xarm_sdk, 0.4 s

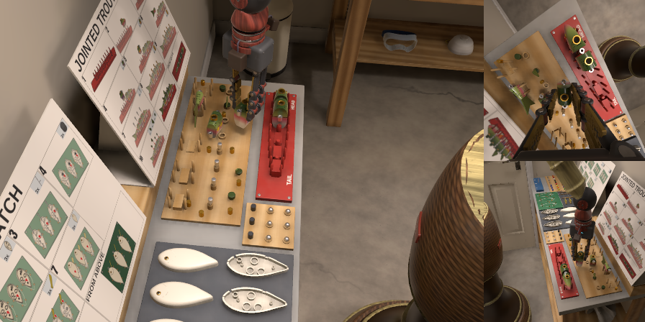R 605 -161 92, 1 0 -100, -95 30 0, 32. Base. Camera 397 633 852, 17 -63 -76, -96 -28 2
arm.set_servo_cartesian([604.8, -160.9, 92.4, -179.7, 0.1, -107.6])
arm.set_gripper_position(203)
base.move(0.0, 0.0, 0.0)

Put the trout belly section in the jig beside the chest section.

arm.set_servo_cartesian([587.5, -161.1, 116.5, -179.9, 0.0, -140.0])
arm.set_gripper_position(132)
base.move(0.3, -0.2, 0.0)
